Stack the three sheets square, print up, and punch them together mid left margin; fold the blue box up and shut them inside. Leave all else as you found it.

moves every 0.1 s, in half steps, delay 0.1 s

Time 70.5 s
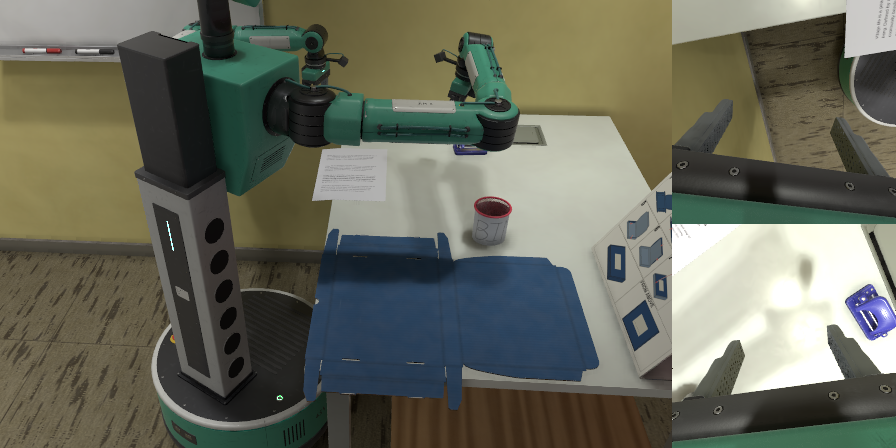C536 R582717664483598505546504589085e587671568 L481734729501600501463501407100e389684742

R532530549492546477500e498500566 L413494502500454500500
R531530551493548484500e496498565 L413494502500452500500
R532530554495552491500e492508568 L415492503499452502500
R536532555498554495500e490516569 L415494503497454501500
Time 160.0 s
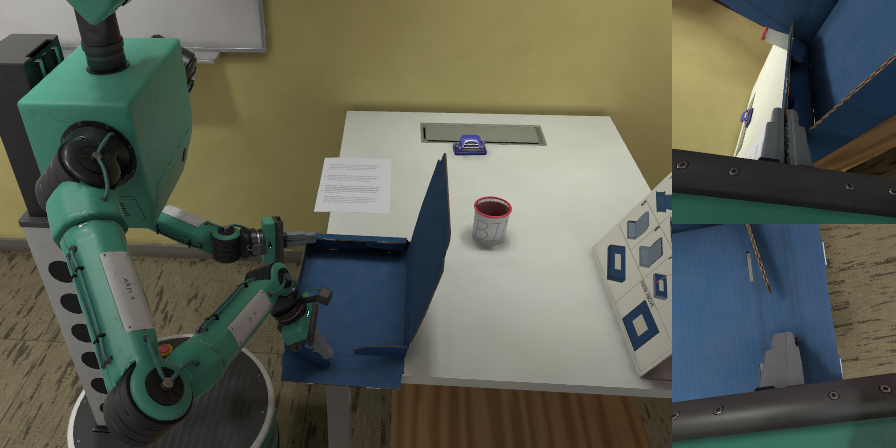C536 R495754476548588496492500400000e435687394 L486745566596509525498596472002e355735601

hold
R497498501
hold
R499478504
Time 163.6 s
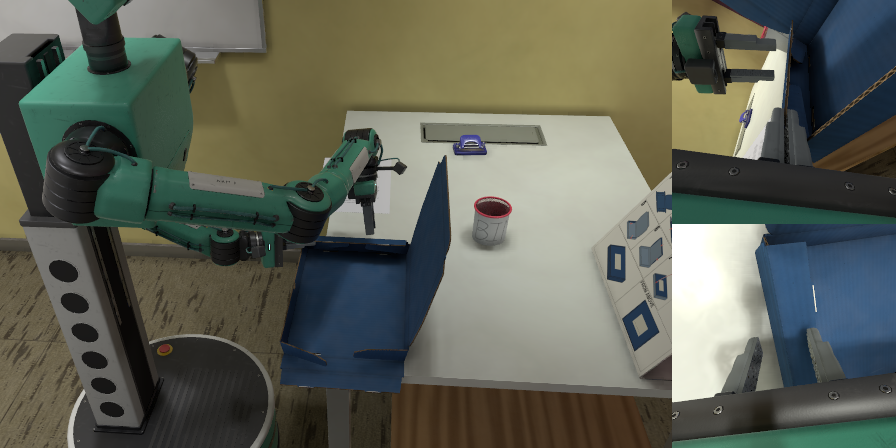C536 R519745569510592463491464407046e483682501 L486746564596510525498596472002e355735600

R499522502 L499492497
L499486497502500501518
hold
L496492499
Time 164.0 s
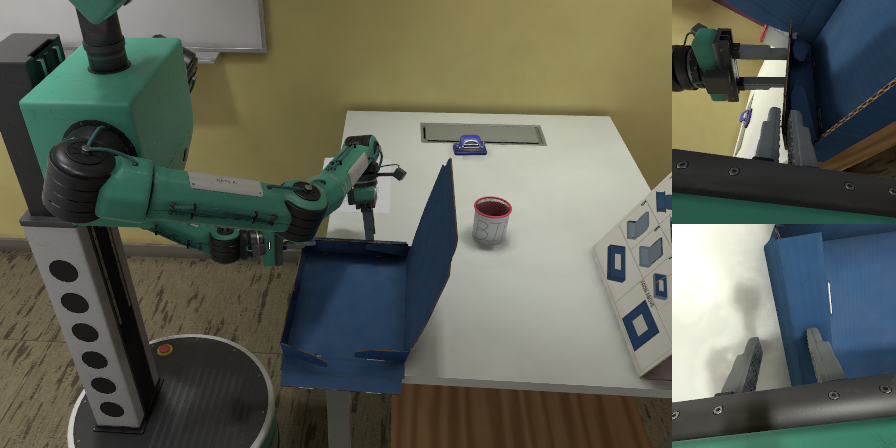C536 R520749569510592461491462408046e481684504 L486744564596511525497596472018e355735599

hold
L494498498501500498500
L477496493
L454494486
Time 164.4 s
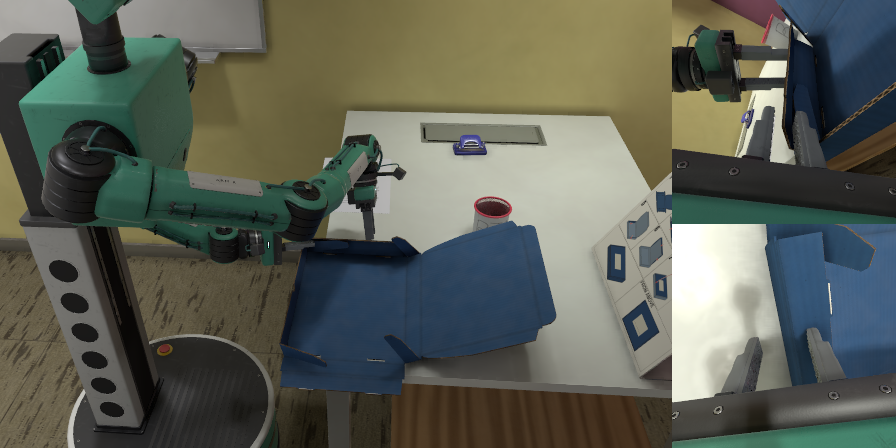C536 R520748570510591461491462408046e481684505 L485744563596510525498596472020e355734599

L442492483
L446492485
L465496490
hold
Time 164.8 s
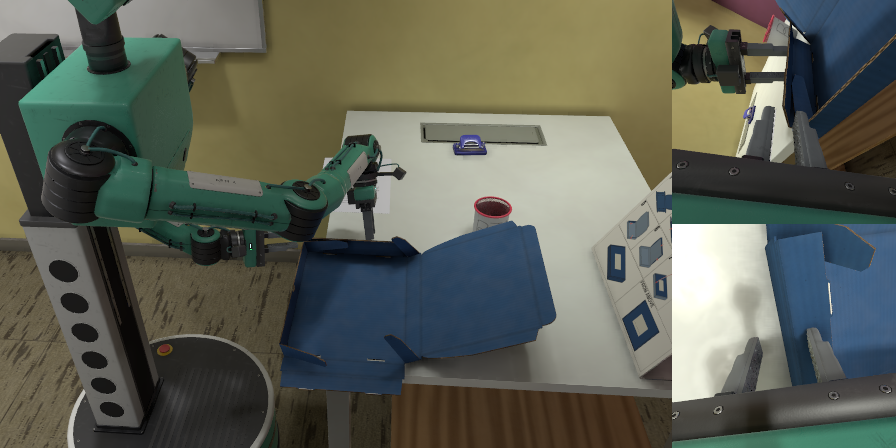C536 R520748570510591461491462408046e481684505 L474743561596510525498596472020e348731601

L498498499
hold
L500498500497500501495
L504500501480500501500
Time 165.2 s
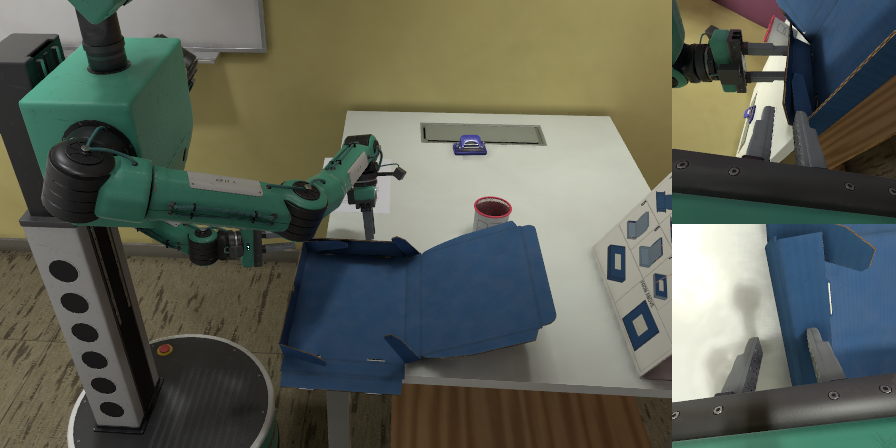C536 R520748569510591461491462408046e481684505 L474742561596510525498596472020e347730602

L512500503461502502500
L516500504451502504500
L517500505453502505500
L526502506471502503500
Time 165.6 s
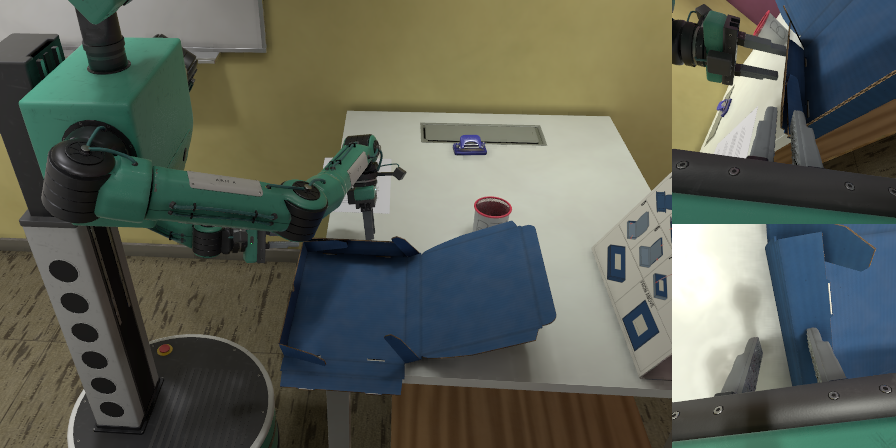C536 R520748570510591461491462408046e481684505 L477743561596518520495585447015e347730602

L535504505
L539506505
L537506504500500500500
L523506503
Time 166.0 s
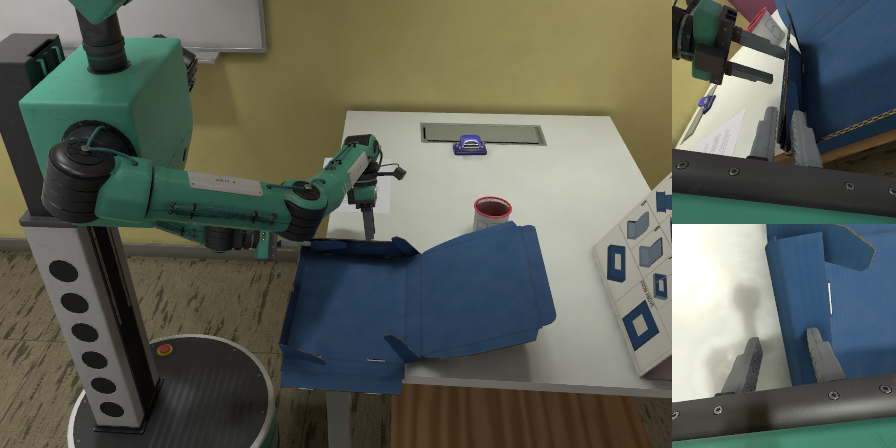C536 R520748570510591461491462408046e481684505 L484744563596521517494580440015e351733601

L506502500500500500485
hold
hold
hold
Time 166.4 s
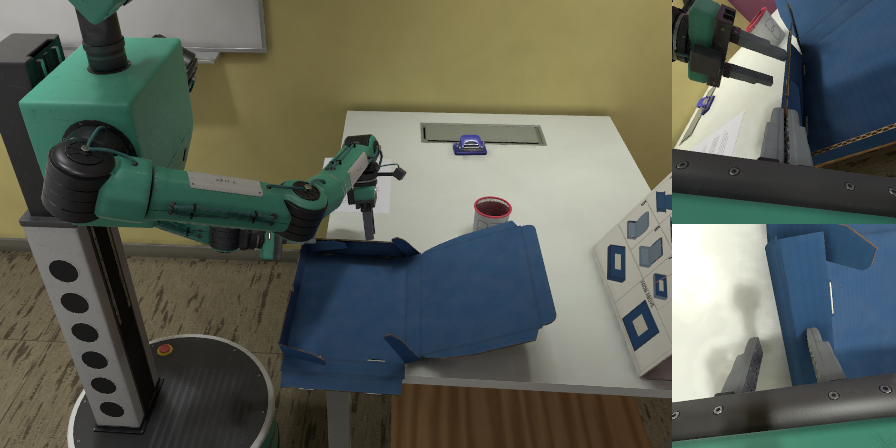C536 R520749569510591461491462408046e481684505 L486744563596520518494580440002e354734601

hold
hold
hold
hold
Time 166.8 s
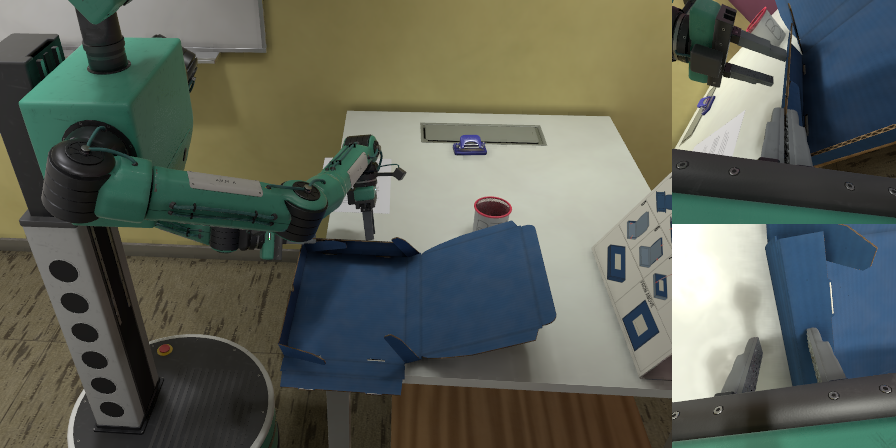C536 R520749569510592461491462408046e481684505 L486744563596520518494580440002e354734601

hold
hold
hold
hold
hold
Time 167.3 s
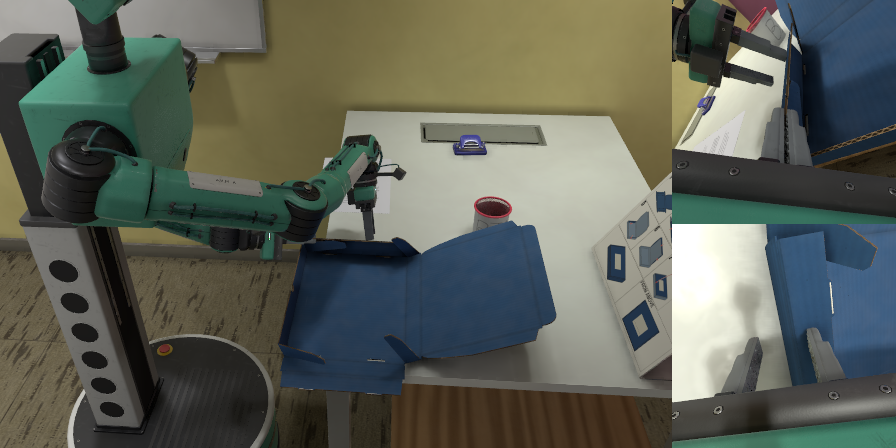C536 R520749569510592461491462408046e481684505 L486744563596520518494580440002e354734601

hold
R496466509
R496436511504500500504e515470495
R504438474516498502500e527476431
R516458422527498507500
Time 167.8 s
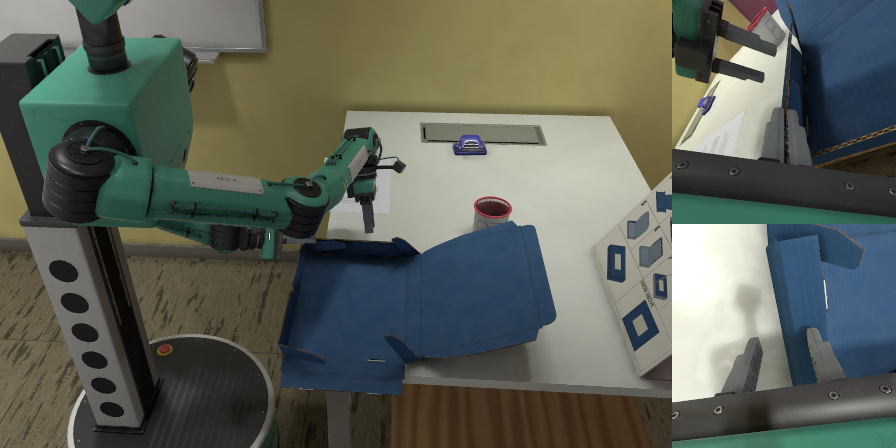C536 R519742571510592462491463408050e482681504 L486744563596520518494580440002e354734601

R523468393531498508500
R522468390531498508500
R522466395526498510500 L498500499
R522464395521498513500e493492381
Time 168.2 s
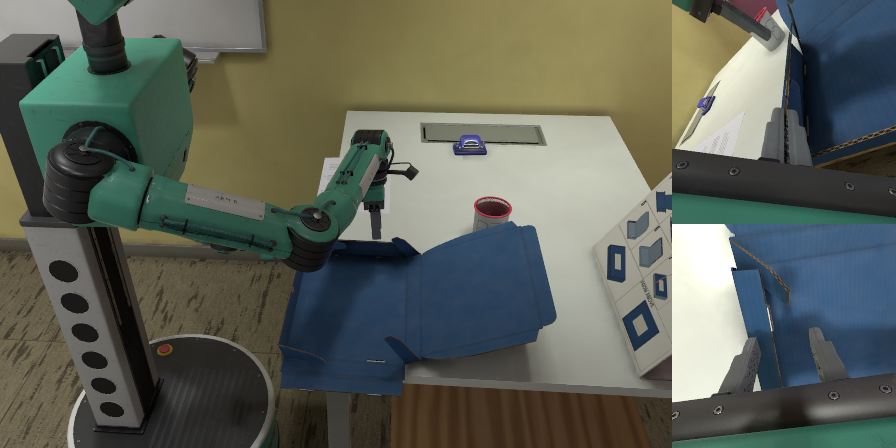C536 R523735553506598482494482402050e487681476 L486744563596520518494580440002e354734601

R522464395516498513500
R521464392513496511500
R519468392510496513500
R519470392509496514500
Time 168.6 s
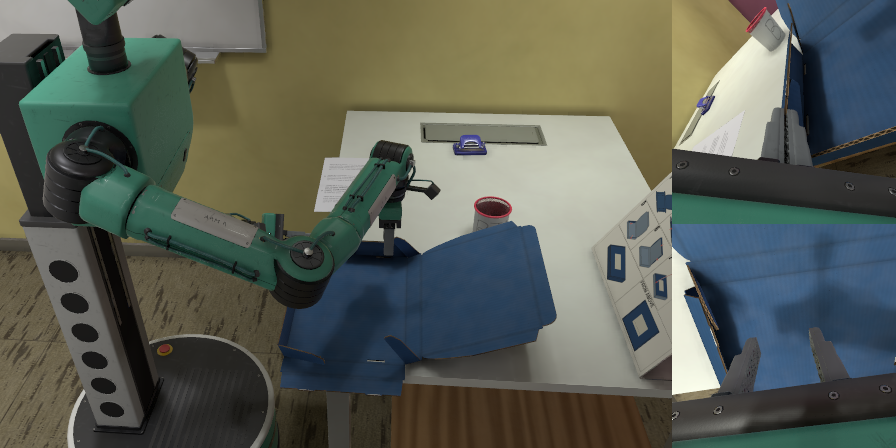C536 R528728531498600495497495400050e484680452 L486744563596520518494580440002e354734601

R518476389509498516500
R516484388506498517500
R512496389508498518500e477486439
R510504388508498518500e476490445
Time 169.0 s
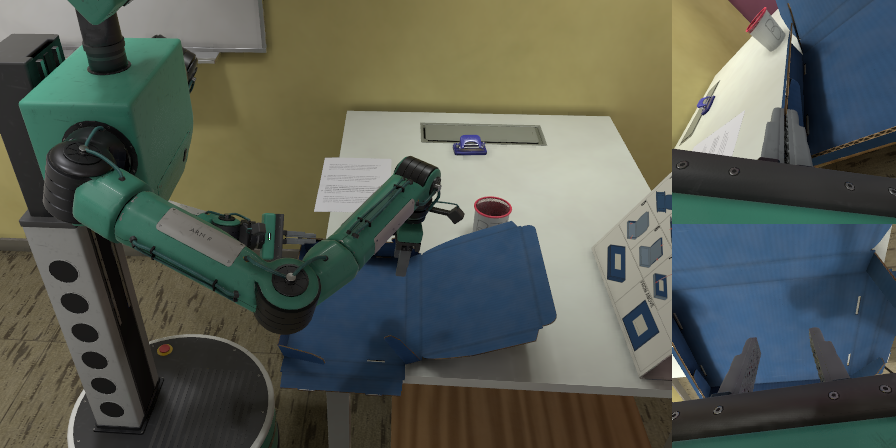C536 R533723508486599501500501400050e479678436 L486744563596520518494580440002e354734601

R506516388510498519500e472500450
R502528391513500520500
R499538394516500519500
R495542405515502517500
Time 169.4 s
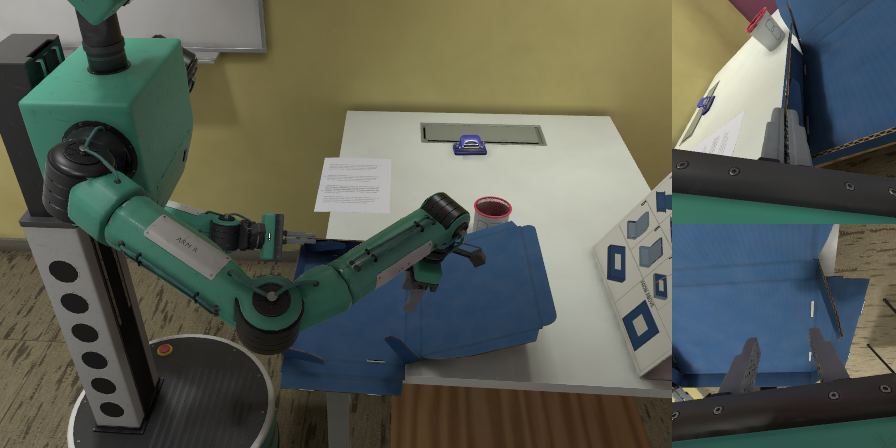C536 R535726484473596509500510400050e474677425 L486744563596520518494580440002e354734601

R495528442509502510500
R497508480
hold
R499498504
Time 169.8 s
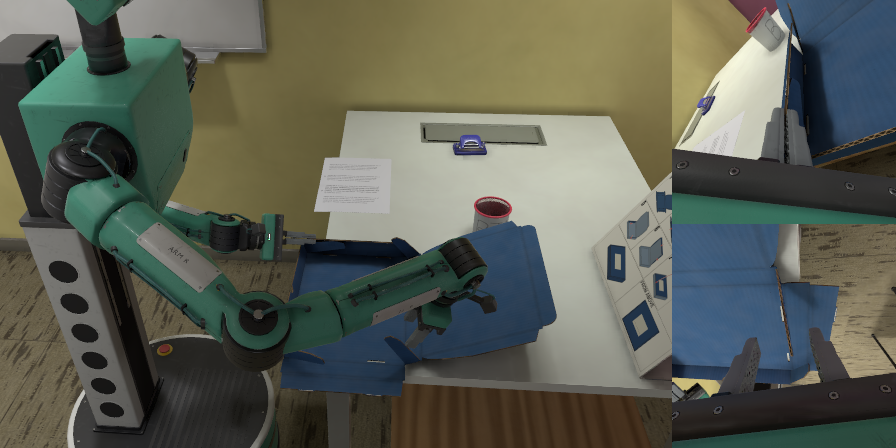C536 R535732471465592517498518402050e470680421 L486744563596520518494580440002e354734601

R499498502500500500500
hold
hold
R492514503
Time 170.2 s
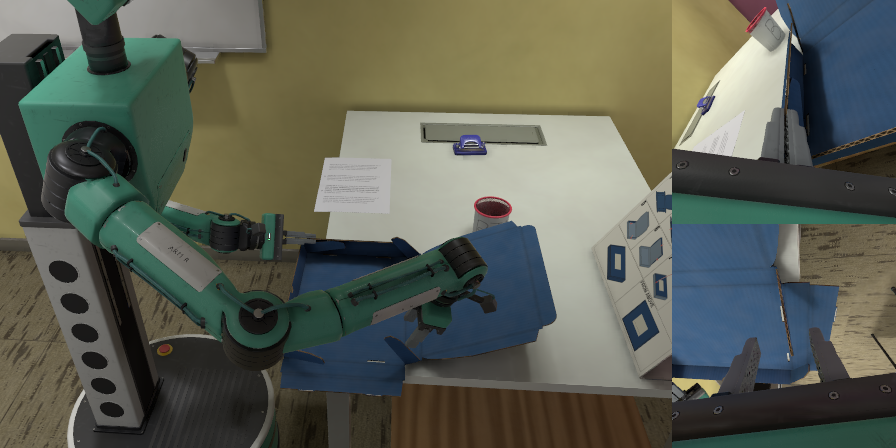C536 R535732471465592517498517402050e470680421 L486744563596520518494580440002e354734601

R487528506501498498500
R483536504
R485534505
R485536505502500501500
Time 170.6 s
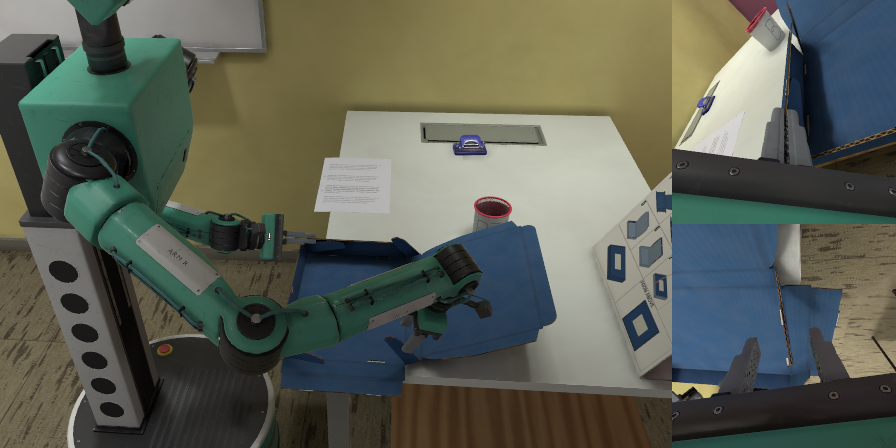C536 R533737471465592517499518402050e468682420 L486744563596520518494580440002e354734601

R485532505
R490520503
hold
hold
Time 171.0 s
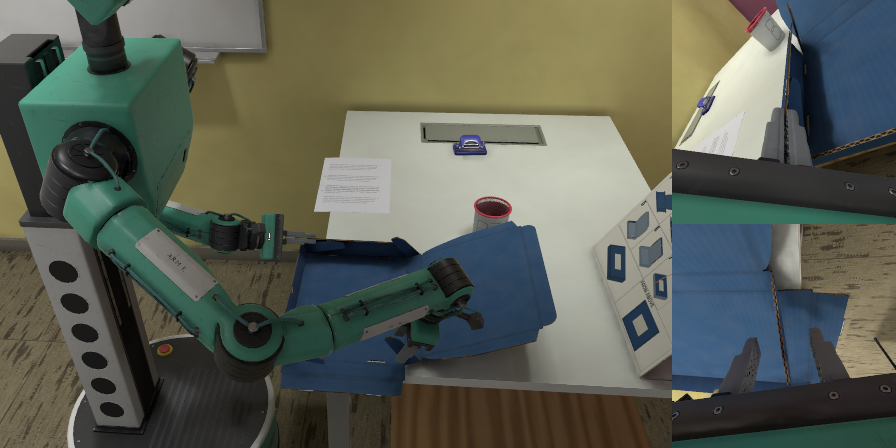C536 R530744472465592518499519402050e466686420 L486744563596520518494580440002e354734601

R497496501500500500460
R497498501500500500460
R497498501500500500460
R499498502500500500477
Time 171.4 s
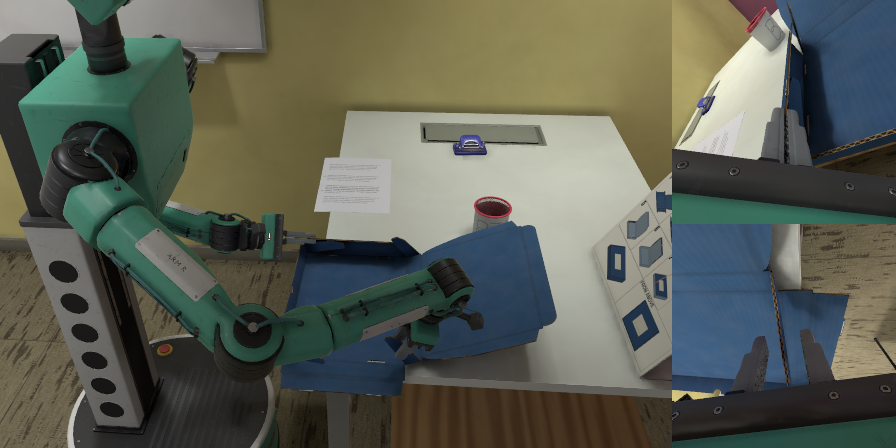C536 R530744472465592518499519402023e466686420 L486744563596520518494580440002e354734601

hold
R499498502
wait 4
R499498502
R499498504
hold
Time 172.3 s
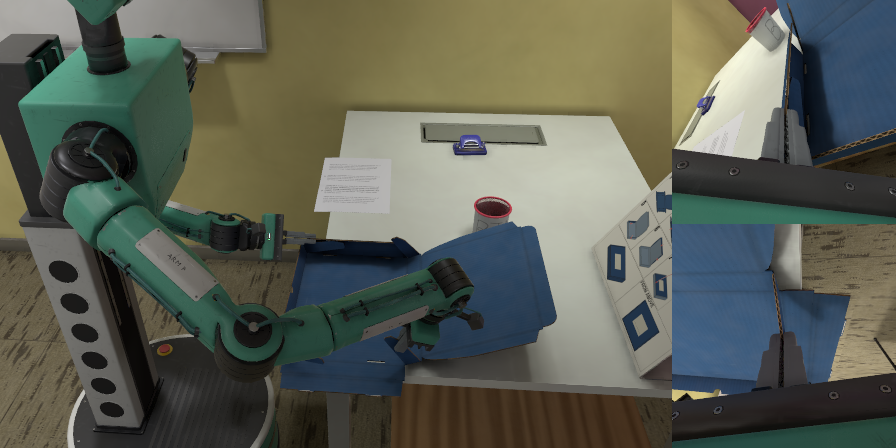C536 R530744472465592518499519402002e466686420 L486744563596520518494580440002e354734601

hold
R499498502501500498500
R497498501500500496500
R490500503498500484500e482496474
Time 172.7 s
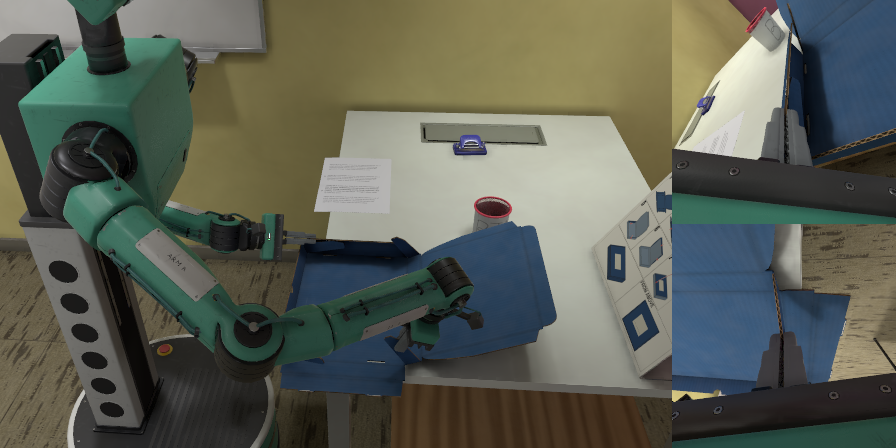C536 R530744472465592518499519402002e466686420 L486744563596520518494580440002e354734601

R483504506497502471500
R478506506495502464500
R479506504495500464500
R479508504495500464500
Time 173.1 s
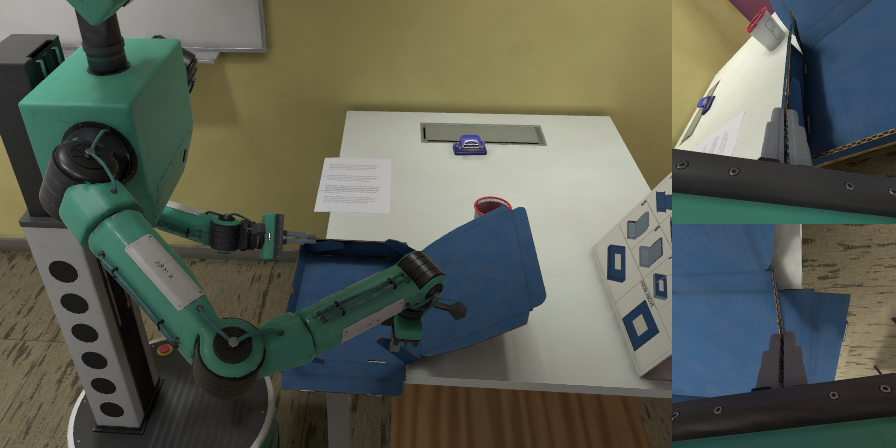C536 R527745473486598515502515401002e460686412 L486744563596520518494580440002e354734600

R478510506497500464500
R480512507497500464500
R480514507495500464500
R482514508495502464500
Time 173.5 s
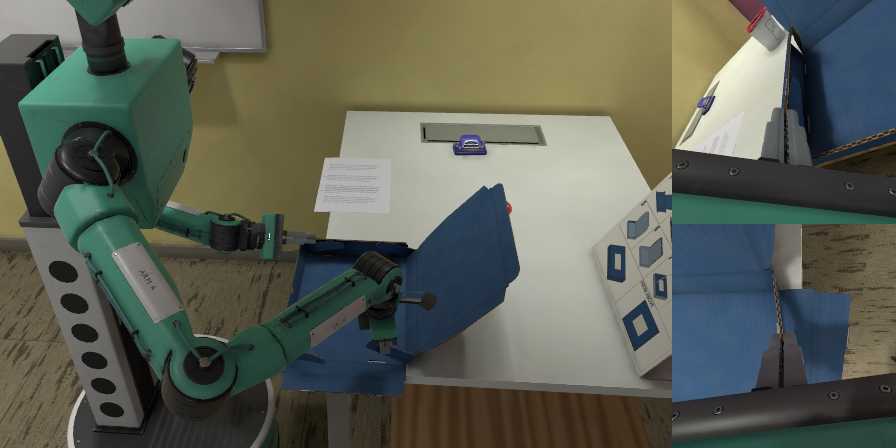C536 R523747474513599511505511401002e450687404 L486744563596520518494580440002e354734601

R483516506497500464500
R484516507497500464500
R484518507497500464500
R486520507495500464500e464516488
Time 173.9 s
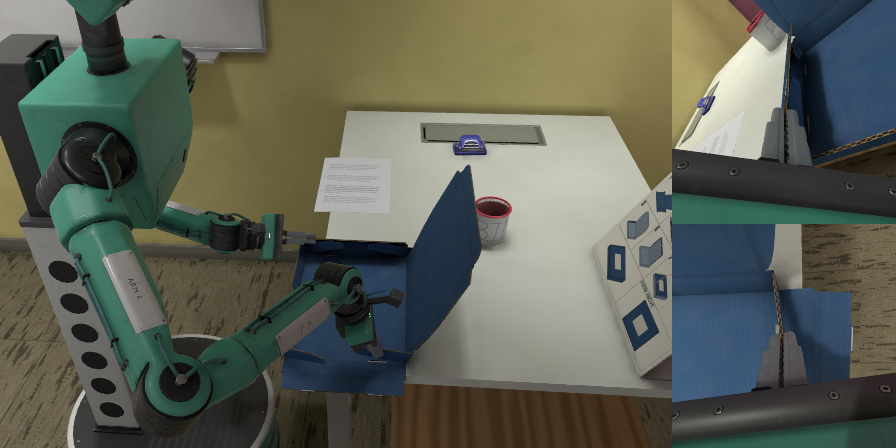C536 R520751474539592508505506400002e441690399 L486744563596520518494580440002e354734601

R487520506495500464500
R487522506495498464500
R489520506496498466500
R491514505497498480500
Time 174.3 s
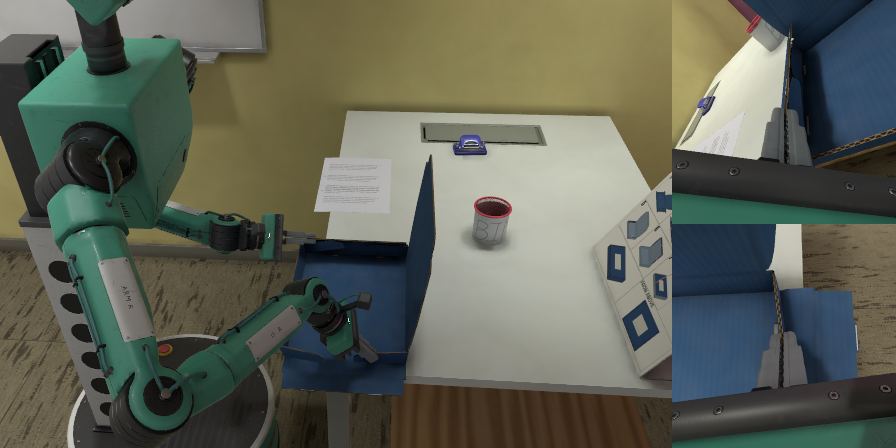C536 R518755475562578504505502400002e433695397 L486744563596520518494580440002e354734601

R496506505499498493500
hold
hold
L498504499513500499500
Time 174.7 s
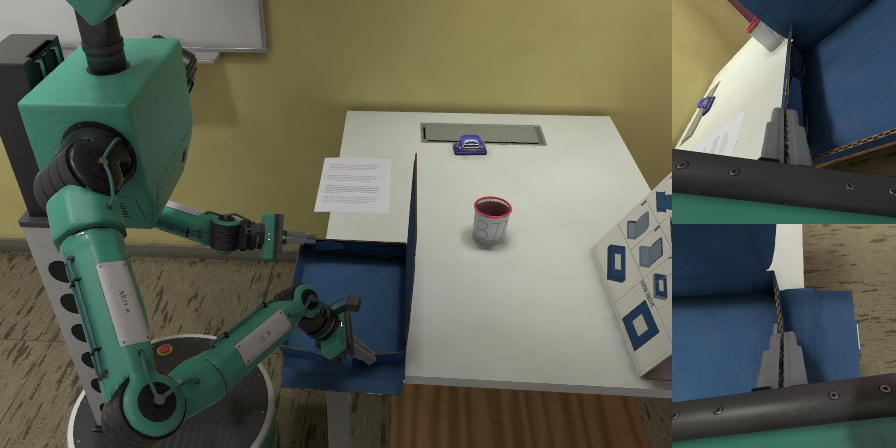C536 R518756475567574504505501400002e429698397 L486744563596520518494580440002e354734601

L497506497529498498500
L497508497535498499500
L497508497535498499500
L497506497535498499500
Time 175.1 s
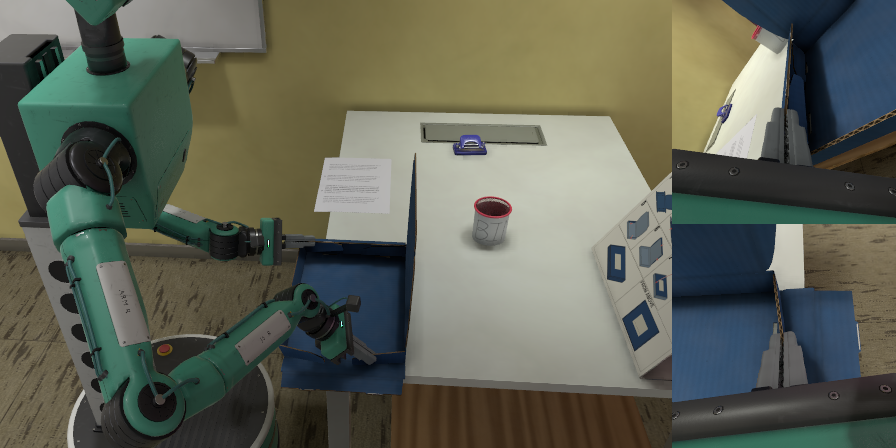C536 R518756475567574504505501400002e429698397 L486745562597514522497590456002e355735601

L495506496533498498500
L496504499522498500500
hold
hold
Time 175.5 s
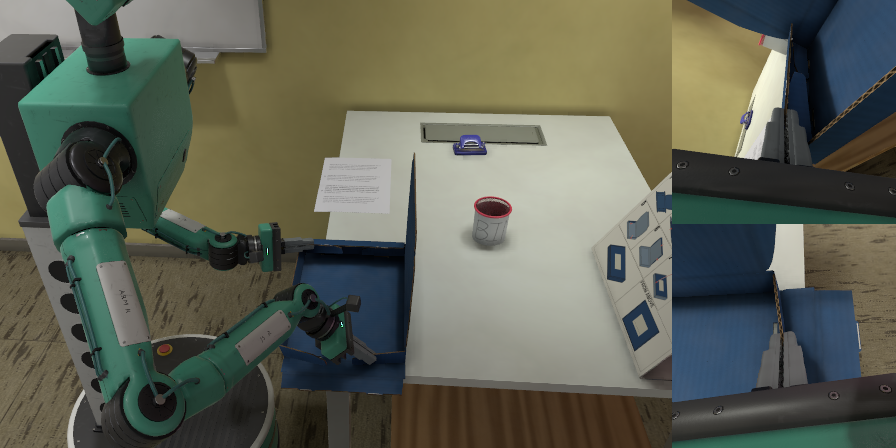C536 R518756475567574504505501400002e429698397 L485747561597508525498596473002e356736601

R500494500501498513500
R503488497503496525500
R505486498503494529500
R505486498503494525500
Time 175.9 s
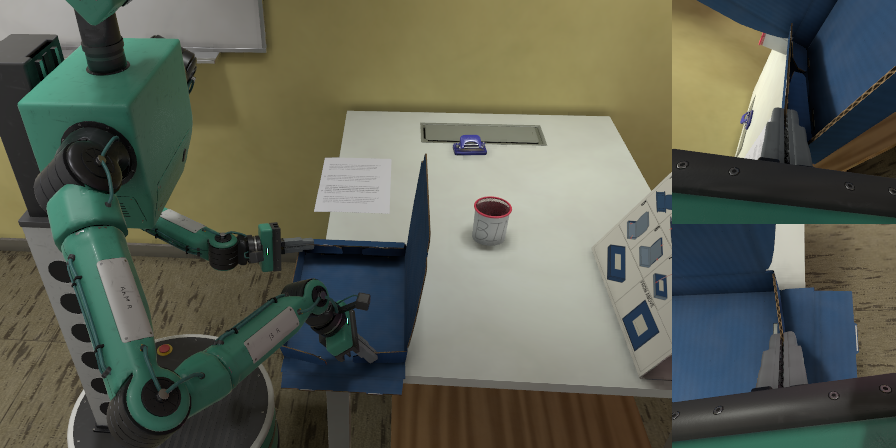C536 R518754475558581507507503400002e432695397 L485747561596509525498596473002e356736601

R503490499502496516500
R500496500500498504540
R497498501500500500540
R499496502500500500540
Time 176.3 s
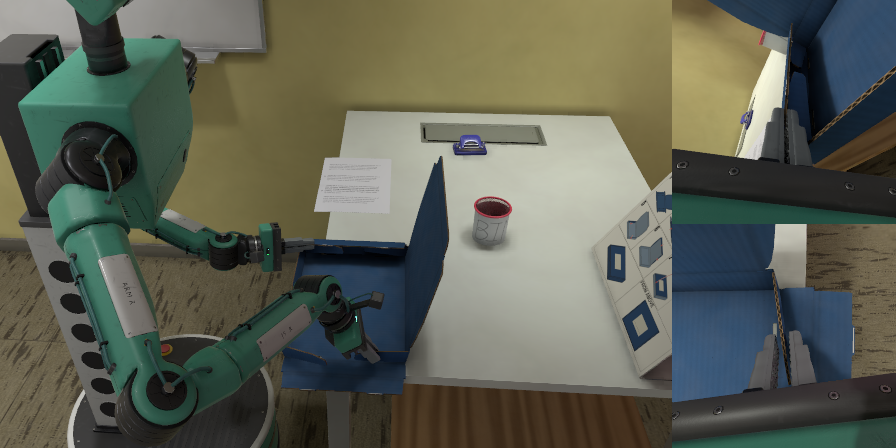C536 R519753475550586509510505401023e435692396 L485747561596509525498596473002e356736600

R500496500500500500526
hold
hold
R496498500499504497500
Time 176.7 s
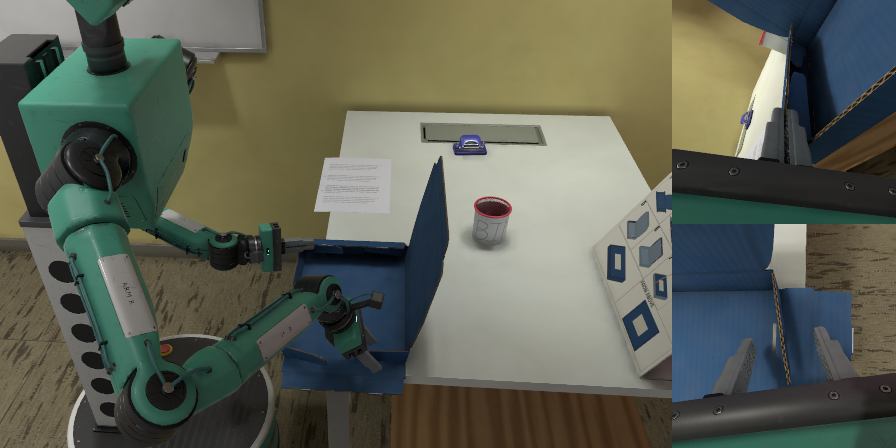C536 R519753474550586509510505401060e435691396 L485747561596509525498596473002e356736600

R478492489494518487500
R458486477492530477500
R440486478494528478500e456512487
R433488490496516483500e457504483
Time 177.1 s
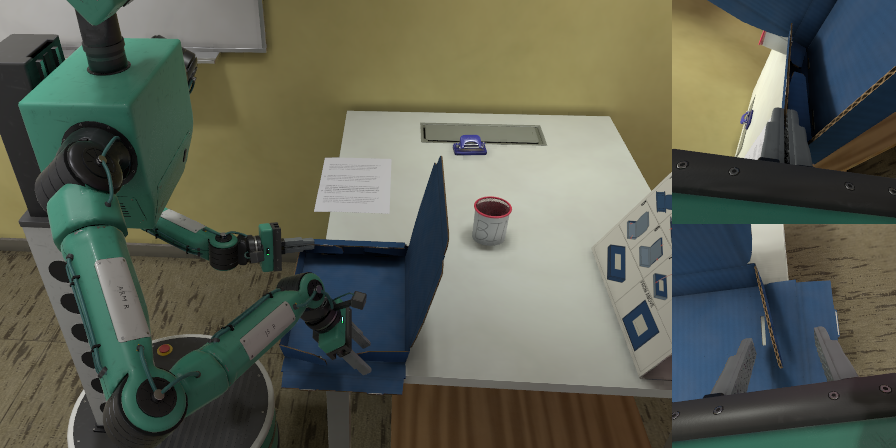C536 R513752471559581498495501400060e431693395 L485747561596509525498596473002e356736600

R429492500496506488500e457500483
R426496503497502490500e457500483
R424498502499500491500e455498484
R430498502499500491500e458498486
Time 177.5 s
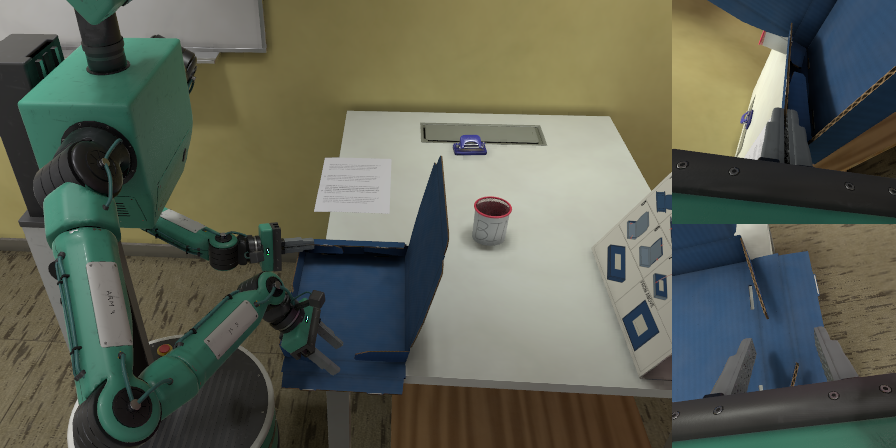C536 R498750470566575494491500400060e422694392 L485747561596509525498596473002e356735600

R455496504
hold
hold
hold
